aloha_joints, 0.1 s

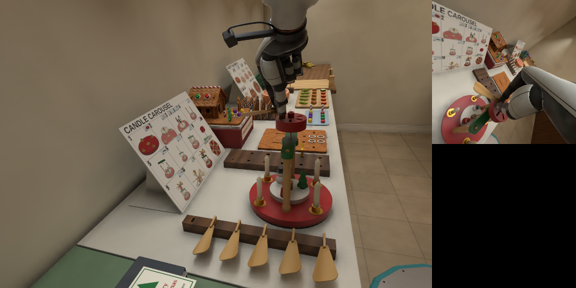R joints -4 23 84 -74 103 62, 620 -114 298, -20 -10 -98, 9 -99 8, 0, tips 22 55 177, 24 76 178, 9 64 89, -14 61 79, -31 60 72. Torso joints 536. Base. Camera 767 499 485, 3 -91 -41, -100 1 -10
[-0.071, 0.408, 1.474, -1.293, 1.803, 1.079, 0.00, 0.022, 0.055, 0.177, 0.024, 0.076, 0.178, 0.009, 0.064, 0.089, -0.014, 0.061, 0.079, -0.031, 0.060, 0.072, 0.536, 0.000, 0.000, 0.000]

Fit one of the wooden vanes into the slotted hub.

[-0.071, 0.429, 1.458, -1.300, 1.816, 1.051, 0.00, 0.024, 0.069, 0.172, 0.026, 0.061, 0.173, 0.009, 0.064, 0.089, -0.015, 0.061, 0.079, -0.030, 0.059, 0.072, 0.536, 0.000, 0.000, 0.000]
